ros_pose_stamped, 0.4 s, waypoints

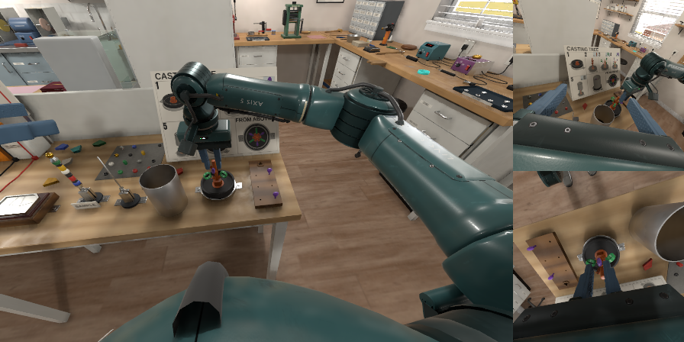R 495 17 128, 9 -1 -100, 12 99 0, 19. L 452 277 313, 70 -65 -29, -68 -74 2, 110. Base. Camera 109 -17 461, 70 -15 -70, -21 -98 0
right_pose: {position: {x: 0.4950, y: 0.0166, z: 0.1281}, orientation: {x: 0.061, y: 0.997, z: -0.004, w: 0.046}}
right_gripper: {position: 0.0186}
left_pose: {position: {x: 0.4516, y: 0.2771, z: 0.3128}, orientation: {x: 0.750, y: -0.286, z: 0.553, w: 0.225}}
left_gripper: {position: 0.1100}
base: {forward: 0.0000, left: 0.0000, turn_left: 0.000}

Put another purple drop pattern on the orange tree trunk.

right_pose: {position: {x: 0.5004, y: -0.0294, z: 0.1451}, orientation: {x: 0.218, y: 0.975, z: 0.007, w: -0.029}}
right_gripper: {position: 0.0216}
left_pose: {position: {x: 0.4517, y: 0.2769, z: 0.3128}, orientation: {x: 0.750, y: -0.286, z: 0.553, w: 0.225}}
